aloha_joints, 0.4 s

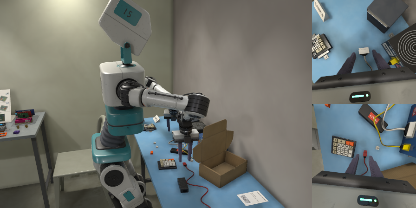R joints 92 46 -124 124 -108 59 -4, 331 -182 48, 0 6 -100, 100 -8 0, 39. L joints 60 38 -89 111 -132 98 140, 406 218 33, 15 33 -93, 91 -41 0, 66. Torso joints 349. Base. Camera -100 -1320 784, 23 92 -33, 97 -25 -2
[1.049, 0.656, -1.559, 1.929, -2.300, 1.719, 2.451, 0.52, 1.604, 0.812, -2.168, 2.168, -1.889, 1.036, -0.067, 0.30, 0.349, 0.000, 0.000, 0.000]

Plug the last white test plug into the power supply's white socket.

[1.023, 0.654, -1.574, 1.891, -2.333, 1.676, 2.439, 0.52, 1.604, 0.811, -2.168, 2.168, -1.889, 1.036, -0.066, 0.30, 0.349, 0.000, 0.000, 0.000]
